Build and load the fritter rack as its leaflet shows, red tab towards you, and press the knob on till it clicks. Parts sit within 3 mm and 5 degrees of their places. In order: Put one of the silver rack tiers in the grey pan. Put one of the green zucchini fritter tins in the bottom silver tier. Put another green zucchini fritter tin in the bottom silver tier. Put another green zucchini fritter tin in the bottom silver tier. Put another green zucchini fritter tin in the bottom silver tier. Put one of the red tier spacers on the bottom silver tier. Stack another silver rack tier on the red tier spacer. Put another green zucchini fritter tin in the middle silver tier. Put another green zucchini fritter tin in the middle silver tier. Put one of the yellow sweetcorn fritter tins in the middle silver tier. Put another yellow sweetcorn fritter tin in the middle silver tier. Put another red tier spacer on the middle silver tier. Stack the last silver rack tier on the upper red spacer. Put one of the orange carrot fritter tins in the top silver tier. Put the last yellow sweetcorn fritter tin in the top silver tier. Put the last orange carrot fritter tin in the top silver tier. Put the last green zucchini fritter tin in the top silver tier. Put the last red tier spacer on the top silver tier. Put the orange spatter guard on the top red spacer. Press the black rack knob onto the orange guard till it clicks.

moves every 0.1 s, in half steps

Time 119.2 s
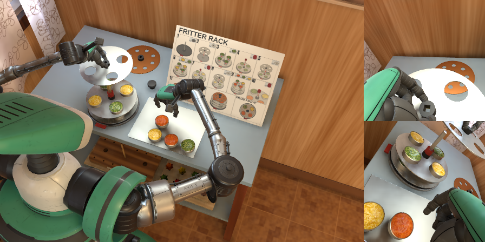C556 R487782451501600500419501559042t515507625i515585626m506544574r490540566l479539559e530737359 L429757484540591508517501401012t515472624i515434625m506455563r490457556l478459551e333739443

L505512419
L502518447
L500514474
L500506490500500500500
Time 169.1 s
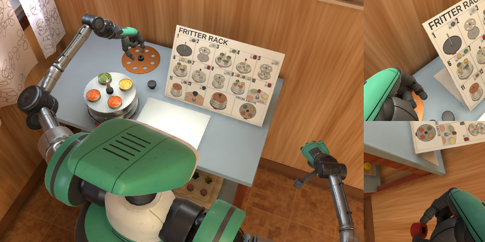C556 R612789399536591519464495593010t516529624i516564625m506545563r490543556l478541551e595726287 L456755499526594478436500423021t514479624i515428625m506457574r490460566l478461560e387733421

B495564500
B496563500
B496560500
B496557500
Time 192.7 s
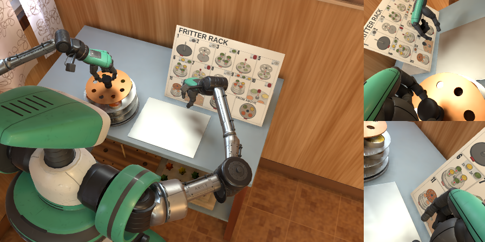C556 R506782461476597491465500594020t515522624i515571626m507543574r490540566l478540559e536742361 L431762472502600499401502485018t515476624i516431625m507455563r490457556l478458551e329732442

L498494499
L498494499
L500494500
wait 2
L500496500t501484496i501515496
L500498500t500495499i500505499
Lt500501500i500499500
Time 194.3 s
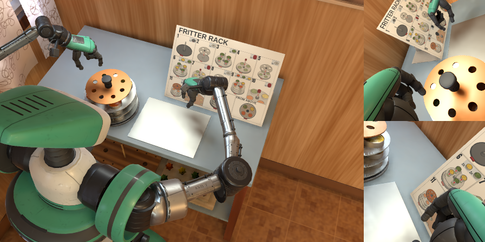C556 R506782461476597491465500594020t515522624i515571626m507543574r490540566l478540559e536742361 L414753483502600499403502476036t515488625i516418626m507457571r490460561l478460555e322726435

L411476554500488500500r500500502l501501504
L425480547499490502500r500500502
L441484537500492503500r500500502
L467492522m500500501r500500502l500500501
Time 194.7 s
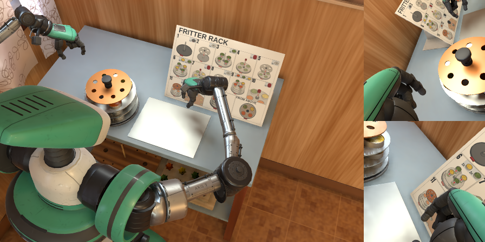C556 R506782461476597491465500594020t515522624i515571626m507543574r490540566l478540559e536742361 L399749493502600499405501469037t515489625i516418626m507457573r490460564l479461559e318722430

Lr500500502
hold
L501498498500500500500
hold
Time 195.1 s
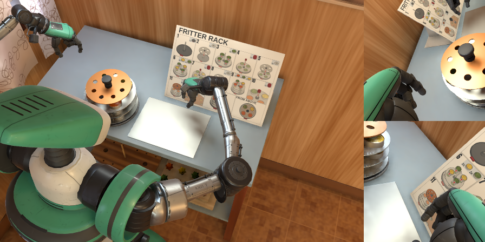C556 R506782461476597491465500594020t515522624i515571626m507543574r490540566l478540559e536742361 L397749494501600500405501468037t515489625i516418626m507457574r490460566l478461560e317722430

hold
L500500500
hold
hold
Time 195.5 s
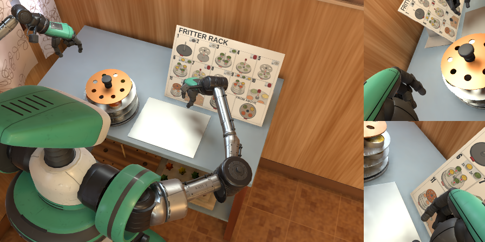C556 R506782461476597491465500594020t515522624i515571626m507543574r490540566l478540559e536742361 L397749494501600500405501468037t515489625i516418626m507457574r490460566l478461560e317722430

hold
hold
hold
hold
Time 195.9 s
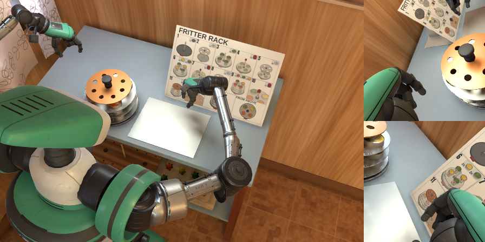C556 R506782461476597491465500594020t515522624i515571626m507543574r490540566l478540559e536742361 L397749494501600500405501468037t515489625i516418626m507457574r490460566l478461560e317722430

done
